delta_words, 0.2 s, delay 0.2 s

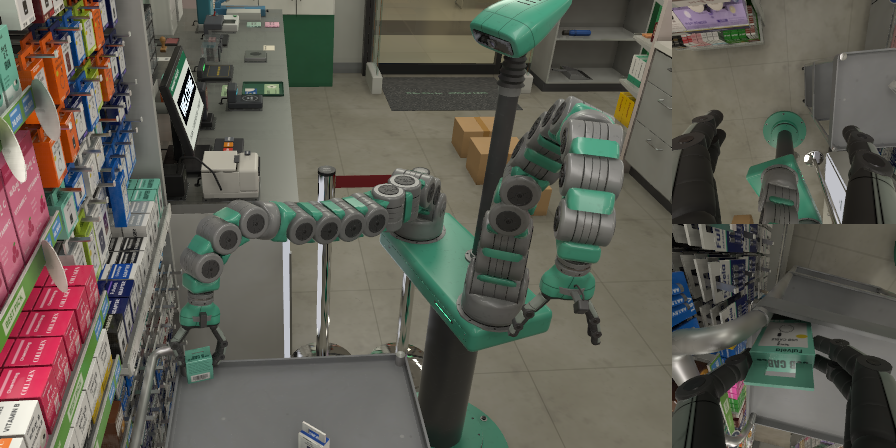R -292 1085 1140, -5 95 -30, 93 15 34, 58, tips 0 -38 145, 12 38 146, -12 37 146. L 431 792 927, 0 100 0, -100 0 4, 126, tips 0 75 145, 12 -74 147, -12 -74 147. Camera 1953, 2 52 85, 100 -3 0

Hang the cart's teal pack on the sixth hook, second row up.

R right 9 up 6 near 5 tipaway 0 close 15t500509499i500492499m500492499 L right 0
